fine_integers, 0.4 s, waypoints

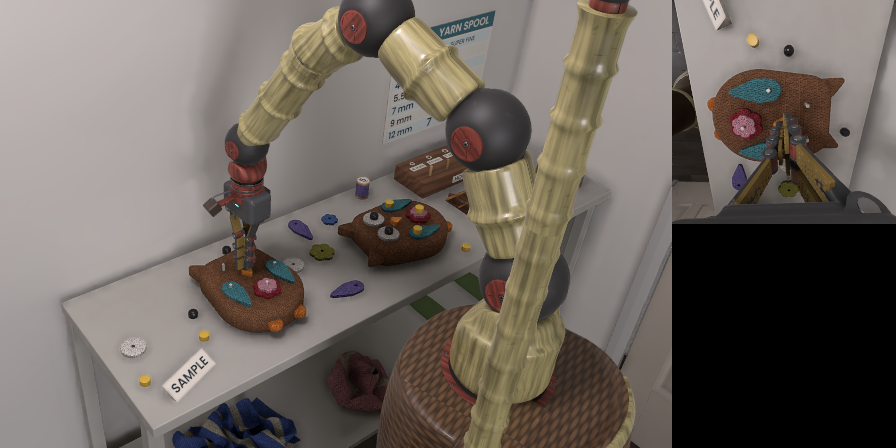R 610 -45 94, 0 0 -100, 98 -18 0, 0. Base. Camera -203 863 1085, 45 -67 -59, -80 -59 7
60973,-4473,9384,-24114,-20129,17,0,0,0,0

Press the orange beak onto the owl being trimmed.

60927,-4469,8661,-24114,-20128,4,7,9,-10,0
